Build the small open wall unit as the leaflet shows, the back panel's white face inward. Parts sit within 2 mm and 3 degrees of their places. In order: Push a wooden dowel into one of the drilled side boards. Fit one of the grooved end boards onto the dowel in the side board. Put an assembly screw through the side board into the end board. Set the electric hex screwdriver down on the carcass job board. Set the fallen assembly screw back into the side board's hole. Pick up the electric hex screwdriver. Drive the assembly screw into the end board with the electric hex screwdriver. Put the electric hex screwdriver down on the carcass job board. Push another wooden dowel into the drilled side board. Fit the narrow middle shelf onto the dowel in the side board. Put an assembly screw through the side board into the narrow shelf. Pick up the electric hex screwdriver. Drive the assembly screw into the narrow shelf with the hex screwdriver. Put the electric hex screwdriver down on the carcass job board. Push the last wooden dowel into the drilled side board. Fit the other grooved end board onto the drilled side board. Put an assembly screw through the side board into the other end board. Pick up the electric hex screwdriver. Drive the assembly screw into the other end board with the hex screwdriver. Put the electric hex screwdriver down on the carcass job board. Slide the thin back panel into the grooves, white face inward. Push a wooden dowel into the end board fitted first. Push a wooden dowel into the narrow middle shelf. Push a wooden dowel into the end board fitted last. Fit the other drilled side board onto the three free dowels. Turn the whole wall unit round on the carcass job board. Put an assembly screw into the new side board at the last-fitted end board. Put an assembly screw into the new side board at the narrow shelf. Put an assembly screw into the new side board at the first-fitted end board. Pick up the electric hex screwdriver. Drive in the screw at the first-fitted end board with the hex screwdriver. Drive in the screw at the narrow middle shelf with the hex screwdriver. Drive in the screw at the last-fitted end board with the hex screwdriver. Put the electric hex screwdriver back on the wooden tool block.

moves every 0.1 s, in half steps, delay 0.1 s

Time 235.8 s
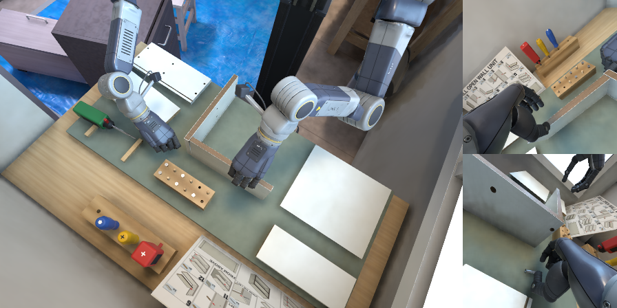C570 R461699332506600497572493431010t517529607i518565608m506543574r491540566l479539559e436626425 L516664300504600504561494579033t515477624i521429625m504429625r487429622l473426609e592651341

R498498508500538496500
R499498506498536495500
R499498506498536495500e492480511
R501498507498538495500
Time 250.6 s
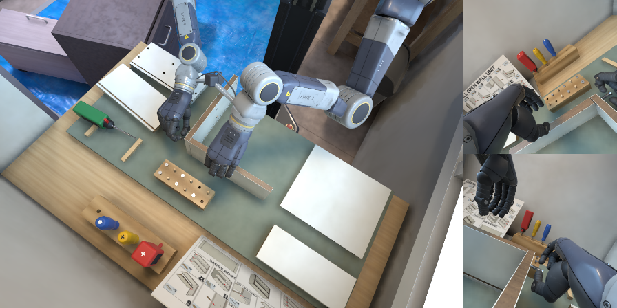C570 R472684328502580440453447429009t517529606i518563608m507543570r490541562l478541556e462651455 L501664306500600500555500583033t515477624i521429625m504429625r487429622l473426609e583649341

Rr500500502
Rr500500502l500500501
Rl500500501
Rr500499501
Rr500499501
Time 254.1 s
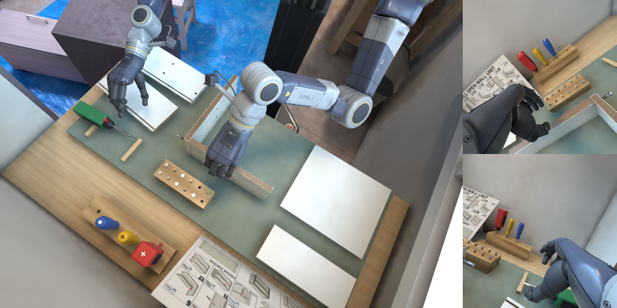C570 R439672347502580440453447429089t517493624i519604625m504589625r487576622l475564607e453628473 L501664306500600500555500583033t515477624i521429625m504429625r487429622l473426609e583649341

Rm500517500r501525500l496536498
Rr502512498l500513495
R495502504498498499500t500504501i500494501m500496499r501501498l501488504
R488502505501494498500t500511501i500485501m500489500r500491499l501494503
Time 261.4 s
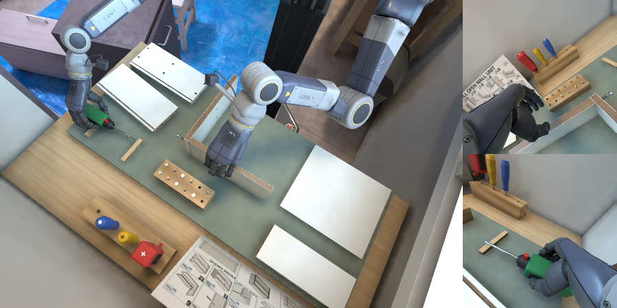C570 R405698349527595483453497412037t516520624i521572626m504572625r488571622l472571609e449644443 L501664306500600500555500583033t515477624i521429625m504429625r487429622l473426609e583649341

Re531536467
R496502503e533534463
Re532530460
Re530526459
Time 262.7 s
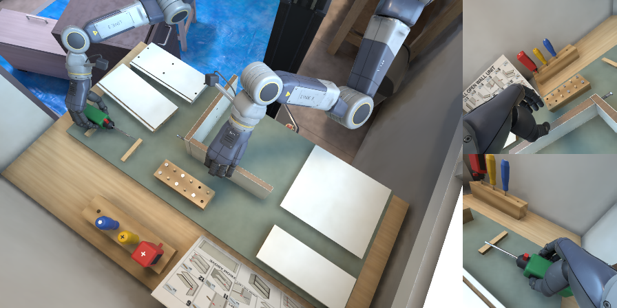C570 R405697349527595483453497412037t515520625i520572626m504572625r488571622l473570609e461656431 L501664306500600500555500583033t515477624i521429625m504429625r487429622l473426609e583649341

R501484503
R504472502
R507458504
R509450505
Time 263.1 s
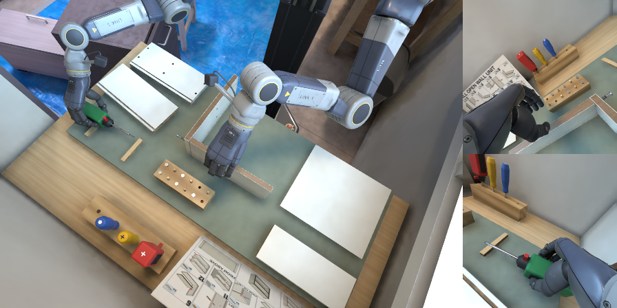C570 R406693350527595483453497412037t515520625i520571626m504572625r488571622l473570609e461656432 L501664306500600500555500583033t515477624i521429625m504429625r487429622l473426609e583649341

R509450505
R509454505495498504500
R508460506491496509500
R508470506485494515500
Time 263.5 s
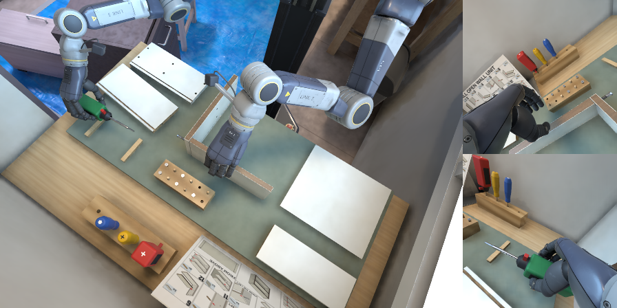C570 R408683350525595482454495411037t515520625i520571626m504572625r488571622l473570609e461656433 L501664306500600500555500583033t515477624i521429625m504429625r487429622l473426609e583649341

R508480506480494521500
R508484506477494526500
R507486508474492527500
R505488507474492527500
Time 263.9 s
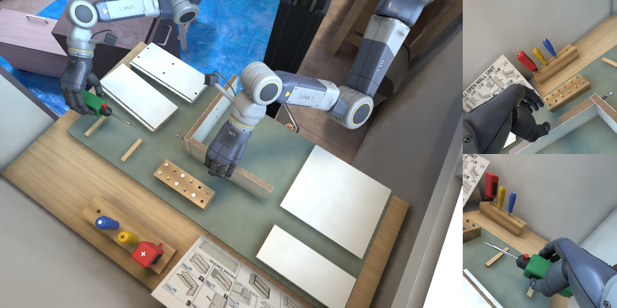C570 R410677350510594467461473412037t515520625i520571626m504572625r488571622l473570609e472662436 L501664306500600500555500583033t515477624i521429625m504429625r487429622l473426609e583649341

R505488507474492527500
R508488506474492527500
R507490508476494528500
R506490505476492528500
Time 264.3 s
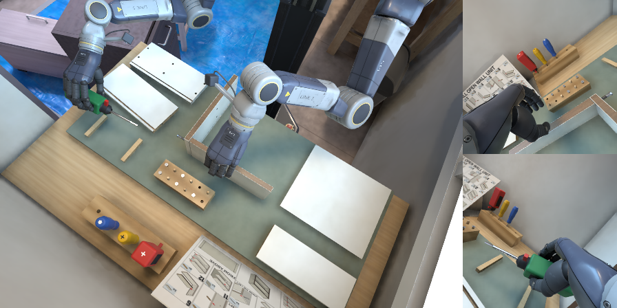C570 R411674351493585449475449418037t515520625i520571626m504572625r488571622l473570609e482666436 L501664306500600500555500583033t515477624i521429625m504429625r487429622l473426609e583649341

R505490507474492527500
R505492507474492527500
R505492507474492527500
R505492507474492527500
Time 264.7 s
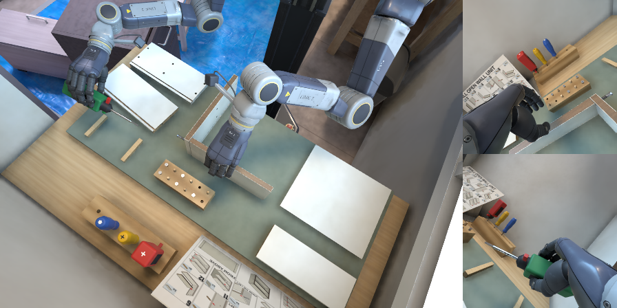C570 R412671351480571432492430429037t515520625i520571626m504571625r488571622l473570609e489668435 L501664306500600500555500583033t515477624i521429625m504429625r487429622l473426609e583648341

R506492505476492528500
R504492505476492528500t501530491i500485496l499499500
R504492505475492525500
R504492505478498520500
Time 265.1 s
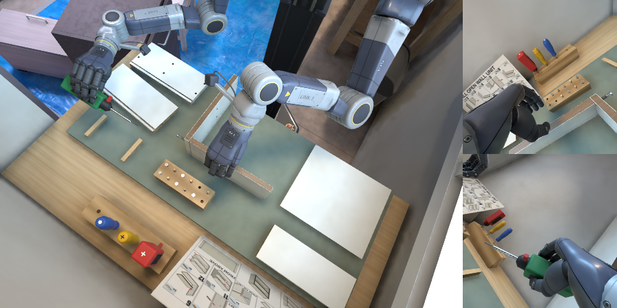C570 R413668351471551419512418444037t515520625i521571626m504571625r488571622l472570609e491669434 L501664306500600500555500583033t515477624i521429625m504429625r487429622l473426609e583648341

R504494505480504512500
R506496505485514499500l501498500
R506496505490522485500
R507496504492526480500
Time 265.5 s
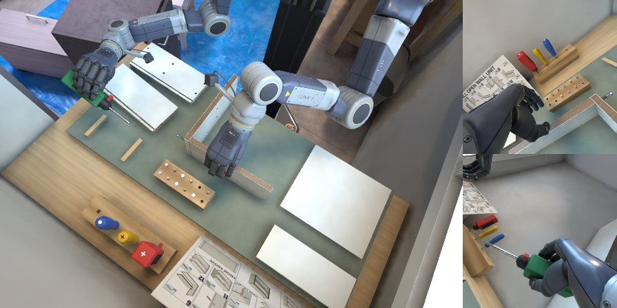C570 R414666351463538415512412455037t515520625i521571626m504571625r488571622l472570609e498670433 L501664306500600500555500583033t515477624i521429625m504429625r487429622l473426609e583649341

R507496504492528477500
R505496503492528476500
R504498505492528476500
R506496505492528477500
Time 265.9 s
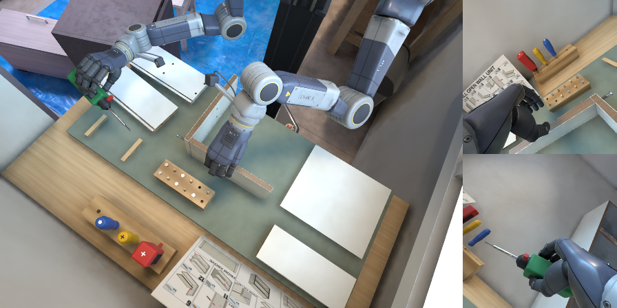C570 R415665352453542422486409460037t515520625i521571626m504571625r488571622l472570609e511670431 L501664306500600500555500583033t515477624i521429625m504429625r487429622l473426609e583648341

R507496504492528477500
R505496503492528476500
R504496505492528476500
R505496503492528477500
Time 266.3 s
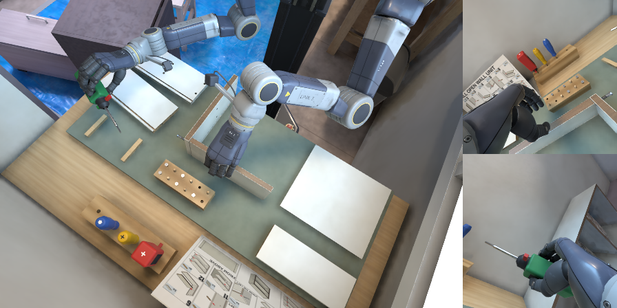C570 R416664352445547431462412471037t515520625i521571626m504571625r488571622l472570609e520668431 L501664306500600500555500583033t515477624i521429625m504429625r487429622l473426609e583648341

R504494505492530477500
R506492505492528476500
R505494507492528476500
R503494506492528476500
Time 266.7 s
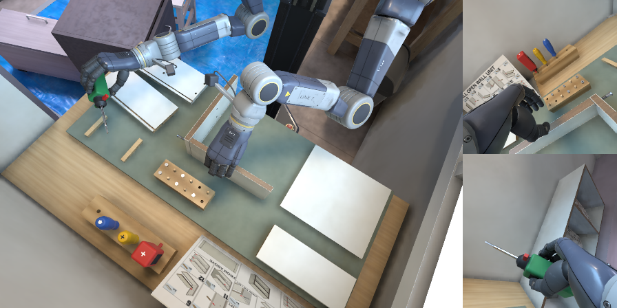C570 R417664353440554440441420487037t515520625i521571626m504571625r488571622l472570609e526667430 L501664306500600500555500583033t515477624i521429625m504429625r487429622l473426609e583648341

R501490507494528477500
R503492504494526477500
R501492507496524478500e483506498
R502494510502514479500e462512521
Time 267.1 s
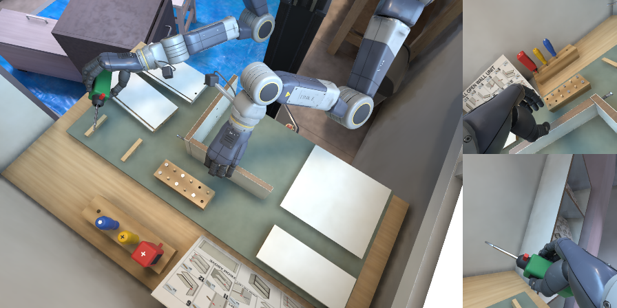C570 R418663353439561449428431502037t515520625i521571626m504571625r488571622l472570609e527666426 L501664306500600500555500583033t515477624i521429625m504429625r487429622l473426609e583648341

R503498508508500480500e452512527
R501500507515486481500
R499500506518476482500 L498502504
R500500504520472483500 L493504510
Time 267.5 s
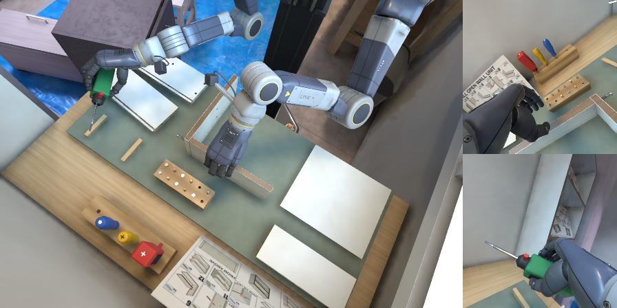C570 R419662354449573455418443500037t515520625i521571626m504571625r488571622l472570609e518669430 L501664306500600500555500583033t515477624i521429625m504429625r487429622l473426609e583648341

R500500504521472482500 L484506518501498498500
R500500504521472482500 L466514534504498497500
R499500506521472482500 L452524547504498497500
R501500507521472482500 L456540545504498497500
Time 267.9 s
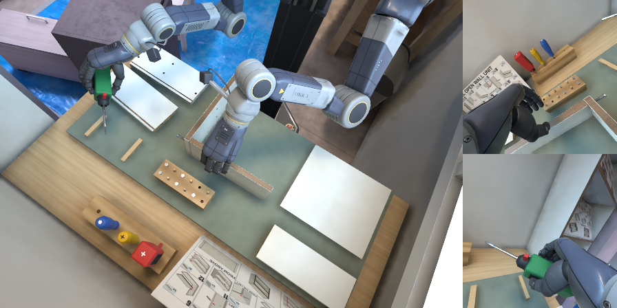C570 R420663354471587460414458471037t515520625i521571626m504571625r488571622l472570609e498669436 L496667312501600502554498584033t515477624i521429625m504429625r487429622l473426609e577648342

R502500505521472482500e403482526 L466554534504498497500
R501500503520472483500 L483564520
R499502502520474483500 L494568508
R499502502521474482500 L498570504
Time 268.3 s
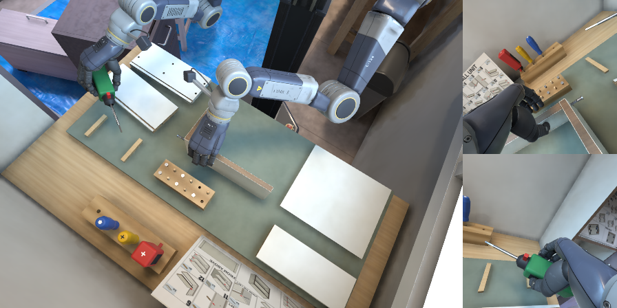C570 R421663355491595471418476447037t515520625i521571626m504571625r488571622l472570609e478665440 L490679317503600504553495585033t515477624i521429625m504429625r487429622l473426609e576650346

R499502502521474482500 L499566502e524518510
R499502502519472481500 L501558503e521514507
R501502503518472482500 L501548503
R499500502520474483500 L499534502
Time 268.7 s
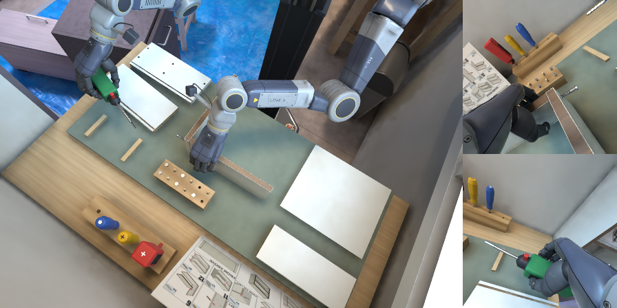C570 R422664355509599486430497429037t515520625i521571626m504571625r488571622l472570609e463656441 L490692317503600504553495585033t515477624i521429625m504429625r487429622l473426609e579653349

R500500500520474483500 L499522502
R499502502520474483500e443454479 L499514502
R502506501521474482500e446452483 L498510504t499500500
R506516501518482478500
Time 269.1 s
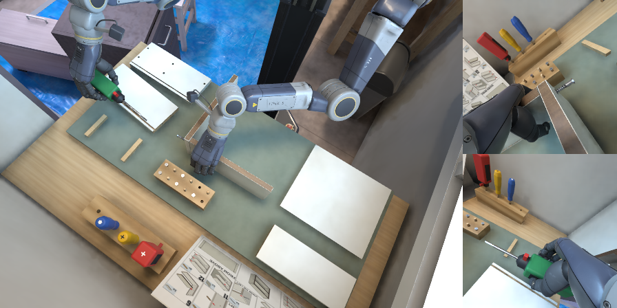C570 R423664355523597505446517417037t515520625i521571626m504571625r488571622l472570609e451647438 L490696317502600504553495585033t515477624i521429625m504429625r487429622l473426609e579654350

R511528501515492476500t499529491i500484496m500495499r500497499l501498499
R519544499513500475500e493496478
R528556494510508476500e506508480
R537562486508510481500e517520480 Lt500500501
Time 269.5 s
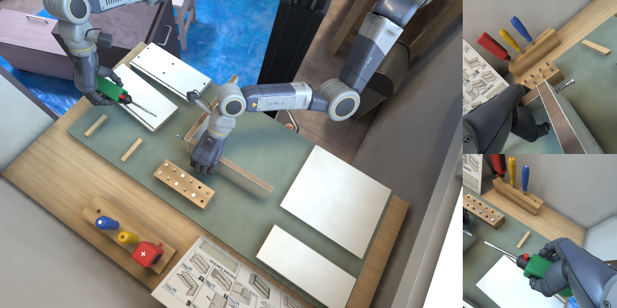C570 R427672355540590518456536418037t515520624i521571626m504572626r487571622l473570609e449646434 L490696317503600504553496585033t515477624i521429625m504429625r487429622l473426609e579654349

R540558480504506488500e521524482
R525536486501502494500l501499500e512514486
R508512497501502498500
Lt501500500
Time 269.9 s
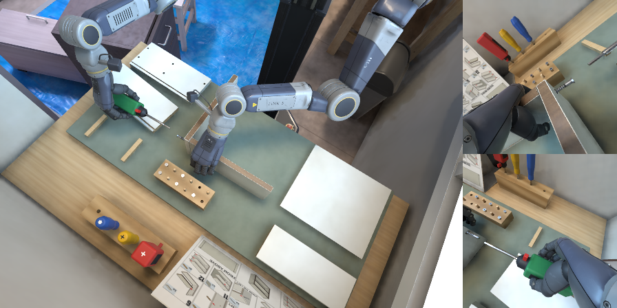C570 R435681352548585519456542421037t514520624i521571626m504572626r487572622l473571609e452649432 L490696317503600504553496585034t515478625i521429625m504429625r487429622l473426609e579654349

hold
Lt501500499
R499502502
R507512495
R516520491
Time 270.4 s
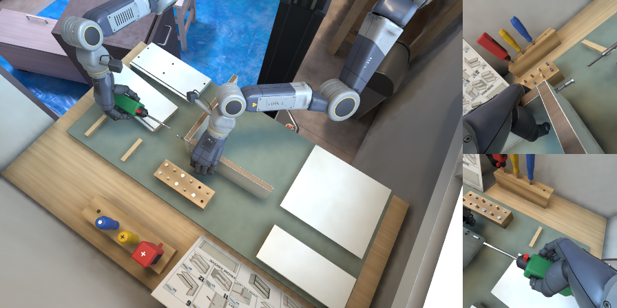C570 R435682352548586519455542421037t514520624i521571626m504572626r487572622l473571609e452649432 L490696317503600504553496585034t516477624i521429625m504429625r487429622l473426609e579654349

R513514493t502529491m500494498l500498500
Lt499500500
hold
hold
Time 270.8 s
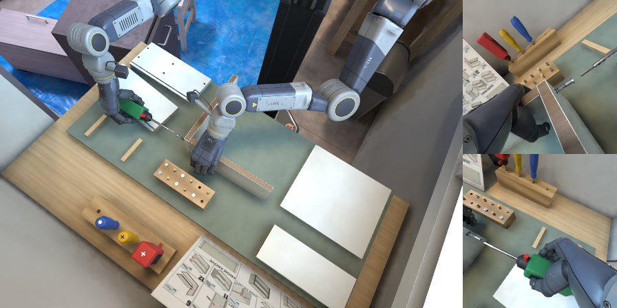C570 R438684350548586519455542421037t514521624i521572626m504572625r487572622l473571609e454651431 L490696317503600504553496585034t515478624i521429625m504429625r487429622l473426609e579654349

hold
hold
Lt500501500i500504500m500505500r500504500l500504500
Li500505500r500505500l500505500
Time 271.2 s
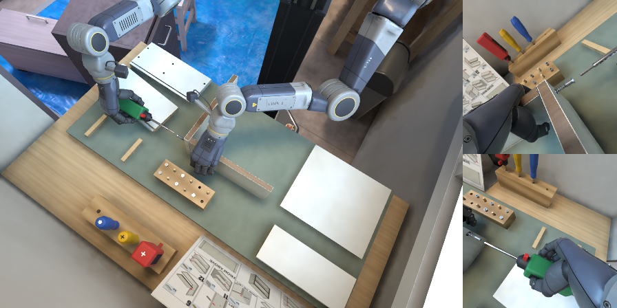C570 R438684350548586519455542421037t515521624i521572626m504572625r487572622l472571609e454651432 L490696317503600504553496585034t515478624i521429625m504429625r487429622l473426609e579654349

Li500505500m500505500r500505500l500505500
Li500505500m500505500r500505500l500505500
Li500505500m500505500r500505500l500505500
Li500505500m500506500r500505500l500505500
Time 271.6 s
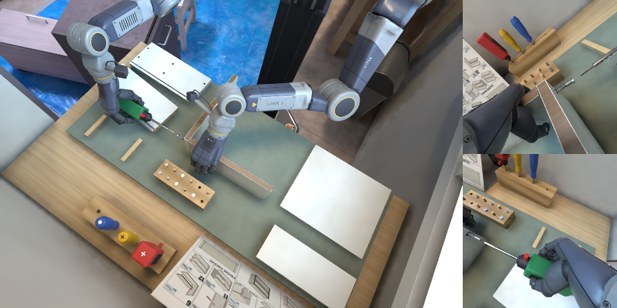C570 R438684350548586519455542421037t515521624i521572626m504572625r487572622l472571609e454651432 L490696317503600504553496585028t515478624i521435625m504435626r487435622l472432609e579654349

Li500505500m500506500r500505500l500505500
Li500505500m500506500r500505500l500505500
Li500505500m500506500r500505500l500505500
Li500505500m500506500r500505500l500505500
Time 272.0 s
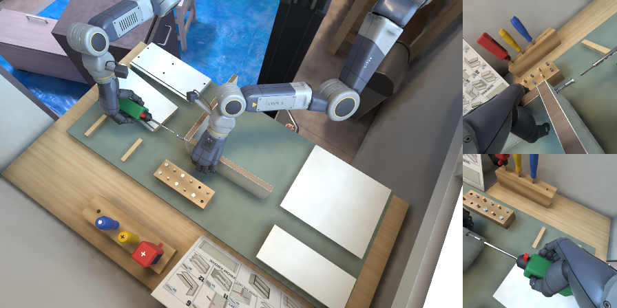C570 R438684350548586519455542421037t515521624i521572626m504572625r487572622l472571609e454651432 L490696317503600504553496585021t515478624i521442626m504443626r487442622l472440609e579654349

Li500506500m500501499r500505500l500505500
Lt500497500i500502499m500503498r500506500l500506500
Lt502479496i499509496m501507497r501503499l501505500
Lt504462486i499518490m501512494r502507497
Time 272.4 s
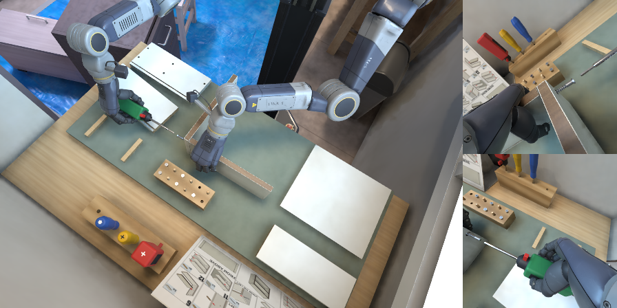C570 R437684350548586519455542421037t515521624i521572626m504572625r487572622l472571609e454651432 L489696317502600503553496585016t515477624i521445626m504445626r487446623l472447609e579654349

Lt506456478i498525487m501515492r502510495l502503499
Li501524487r501509496l501504498
Lt506456477i502526486m501517491
L500506504i499526486l501503499
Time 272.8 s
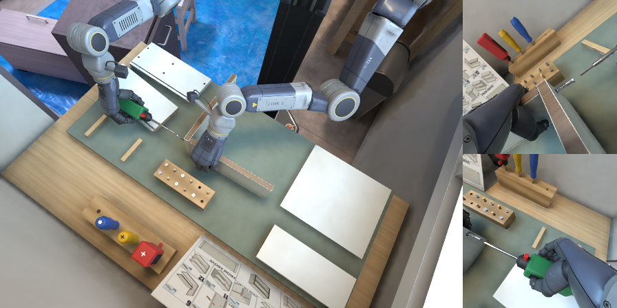C570 R438684350548586519455542421037t515521624i521572626m504572625r487572622l472571609e454651432 L490696317503600503554496584010t516471624i520447625m506447625r487447622l472448609e579654349

Lt505456477r502509496
hold
R499502502 L502508505
R500502500t503529492l499498500 L502510505
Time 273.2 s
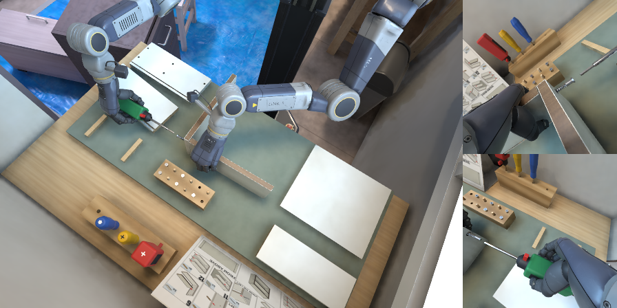C570 R438684350548586519455542421037t515521624i521572626m504572625r487572622l472571609e454651432 L490696317502600503554496584009t516472624i521448625m503448625r488448622l472449609e579654349

R502502496 L501514507
R503502495 L501518507
R502502496 L502520505
R500502500l501497500 L502522505
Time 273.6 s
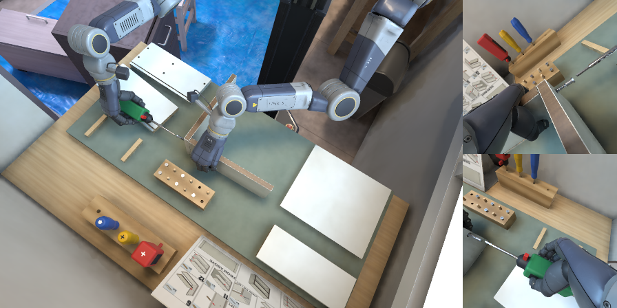C570 R438685349548586519455542421037t516521625i521572626m504572625r487572622l472571609e454651431 L490696317502600503554497584009t516472624i521448625m503448625r488448622l472449609e579654350

Lt504455476i498524487m502515492r501508496
R497502501 Lt506454476i498525487r501506497
hold
hold
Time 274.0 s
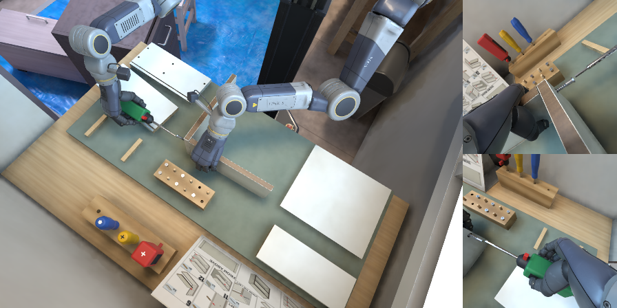C570 R439685349548586519455542421037t516521625i521572626m504572625r487571622l472570609e454651431 L490696317502600503554497584009t516472624i521448625m506448626r488448622l472449609e579654349

Rt500529492
hold
hold
hold
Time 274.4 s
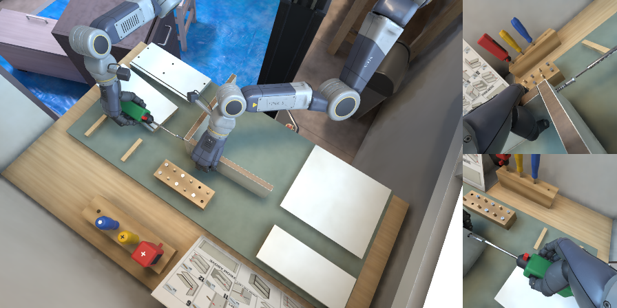C570 R439685349548586519455542421037t516521625i521572626m504572625r487571622l472570609e454651431 L490696317502600503554497584009t516472624i521448625m507448626r488448622l472449609e579654349

hold
hold
R496502500
hold
hold
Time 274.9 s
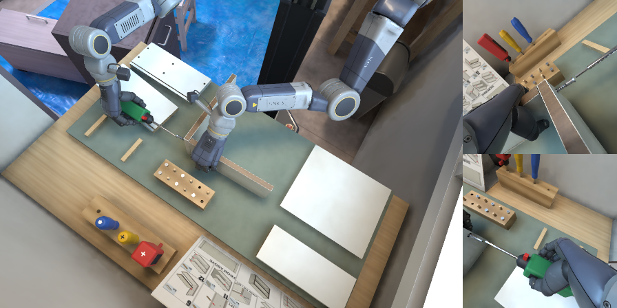C570 R439685349548586519455542421037t516521625i521572626m504572625r487571622l472570609e454651431 L490696317502600503554497584009t516472624i521448625m507448626r488448622l472449609e579654349

R497500501
hold
hold
hold
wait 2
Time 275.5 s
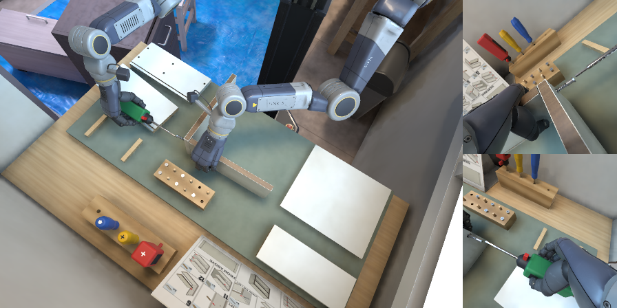C570 R439685349548586519455542421037t516521625i521572626m504572625r487571622l472570609e454651430 L490696317502600503554496584009t516472624i521448625m507448626r488448622l472449609e579654349

hold
R499500502
R503500504 L501522507
hold
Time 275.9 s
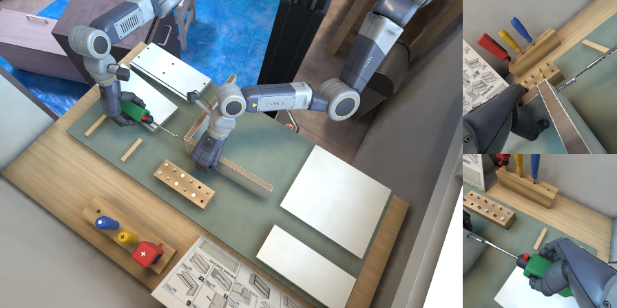C570 R439685349548586518455542421037t516521625i521572626m504572625r487571622l472570609e454651431 L490696317502600503554496584009t516472624i521448625m507448626r488448622l472449609e579654349

R500502504
hold
hold
R497500501500498500500t499529491
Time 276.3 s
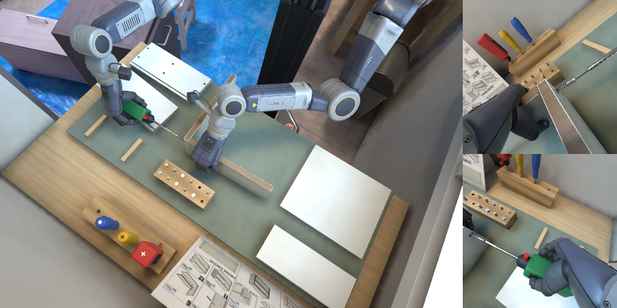C570 R439685349548586518455542421037t516521625i521572626m504572625r487571622l472570609e454651431 L490696317502600503554496584009t516472624i521448625m507448626r488448622l472449609e579654349

hold
hold
hold
hold
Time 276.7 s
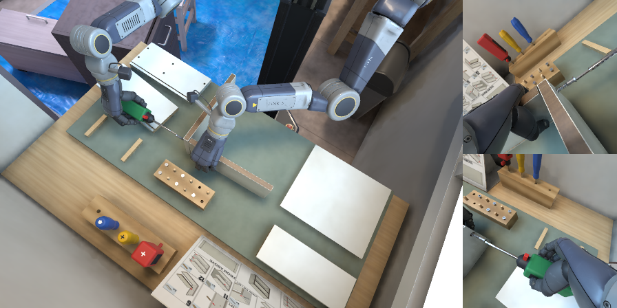C570 R439685349548586519456542421037t515521625i521572626m504572625r487571622l472570609e454651431 L489696317502600503554496584009t516472624i521448625m507448626r488448622l473449609e579654349

R497502501
hold
R496502498
hold
hold
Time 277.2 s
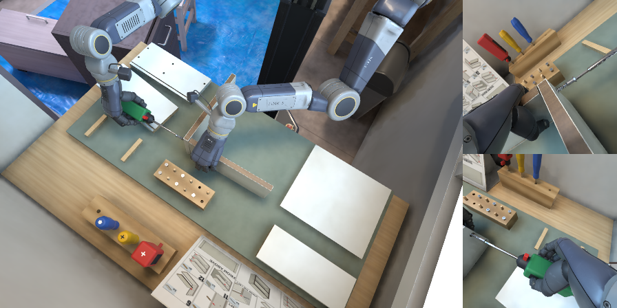C570 R439685349548586519456542421037t515521625i521572626m504572625r487571622l472570609e454651431 L489696317502600503554497584009t516472624i521448625m507448626r488448622l473449609e579654349

hold
hold
hold
hold
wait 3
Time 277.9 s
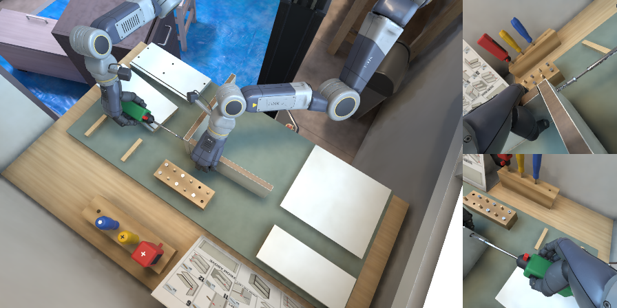C570 R439685349548586519456542421037t515521625i521572626m504572625r487571622l472570609e454651430 L489696317502600503554497584009t516472624i521448625m507448626r488448622l473449609e579654349

hold
R497502501
R498502499
R501502498
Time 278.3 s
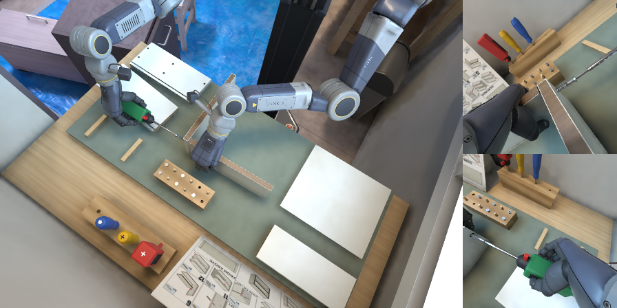C570 R439685349548586519456542421037t515521625i521572626m504572625r487572622l472571609e454651430 L489696317502600503554497584009t516472624i521448625m507448626r488448622l473449609e579654349

R503500499
R504500497
R504500497
R504500497
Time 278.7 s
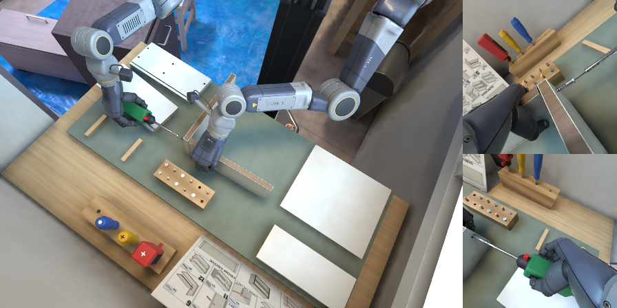C570 R440685348548586519456542421037t514521625i521572626m504572625r487572622l472571609e454651430 L489696317502600503554497584009t516472624i521448625m507448626r488448622l473449609e579654349

R504498497
R506498497t502529491r501497500l502497499
R507498495
R509500496
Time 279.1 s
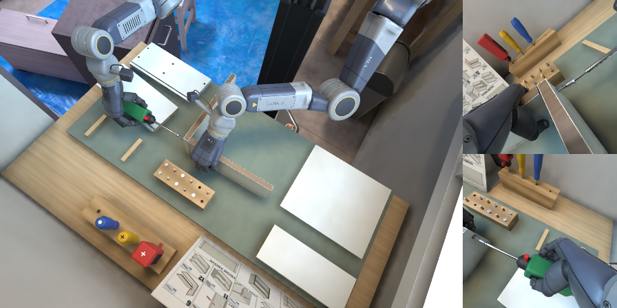C570 R441684348548586519455542421037t514521624i521572626m504572625r488572622l472571609e454651430 L489696317502600502554497584009t516472624i521448625m507448626r488448622l473449609e579654350

R510502494r500496499l501498500
R509502496
hold
Rt504529491
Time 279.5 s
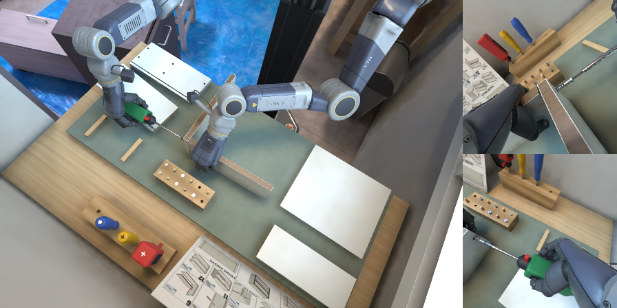C570 R441684347547586518455542421037t513521624i521572626m504572625r487572622l472572609e454651430 L489696317502600503554497584009t516472624i521448625m507448626r488448622l473449609e579654349

L501522507503498499500
hold
hold
hold
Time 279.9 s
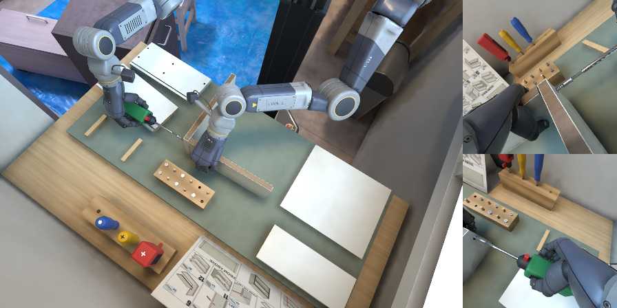C570 R441684347547586518455542421037t514521624i521572626m504572625r487572622l472571609e455651430 L489696317502600503554496584009t516472624i521448625m507448626r488448622l473449609e579654349

hold
hold
hold
hold
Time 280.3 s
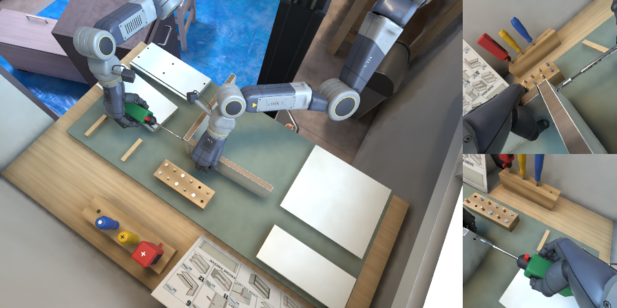C570 R441684347547586518455542421037t514521624i521572626m504572625r487572622l472571609e455651430 L489696317502600503554496584009t516472624i521448625m507448626r488448622l473449609e579654349

R505502498
hold
R505502498t504529491m501494499l500498500
hold
